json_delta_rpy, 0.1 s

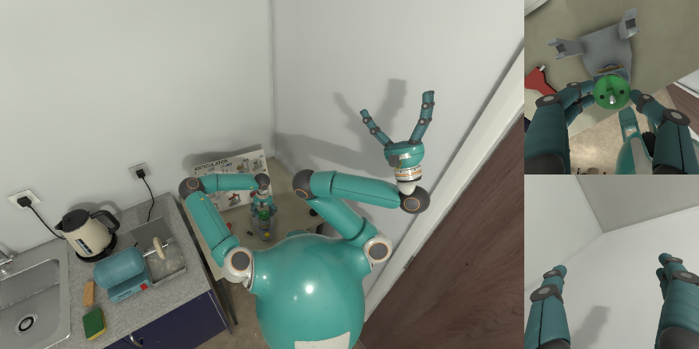R 129 -207 1682, 63 14 77, -56 -61 57, 126, tips 0 -75 146, 12 74 147, -12 74 147. L 388 104 972, 0 1 -100, -29 -96 -1, 48, tips 0 34 145, 12 -31 147, -12 -32 147. Base. Camera -383 168 2045, 69 -6 -72, -14 -99 -5

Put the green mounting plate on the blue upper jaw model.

{"left": {"position": {"x": 0.3, "y": -0.4, "z": -1.9}, "grip": 0.27}}
